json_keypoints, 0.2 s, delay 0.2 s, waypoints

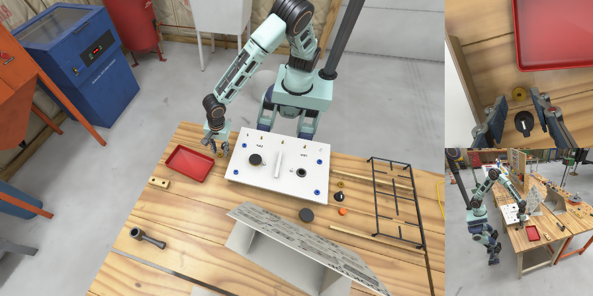R 439 -268 906, -1 0 -100, 1 -100 0, 40. Base. Camera 934 -41 1717, -52 -22 -82, -31 95 -6
{"arm": {"points": [440.3, -267.4, 1025.5, 439.1, -237.6, 905.5, 439.8, -298.0, 905.6]}, "base": [0.0, 0.0, 0.000]}

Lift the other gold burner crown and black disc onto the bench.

{"arm": {"points": [442.7, -249.0, 1098.3, 430.4, -204.8, 978.3, 453.8, -293.5, 978.3]}, "base": [0.1, 0.0, 0.000]}
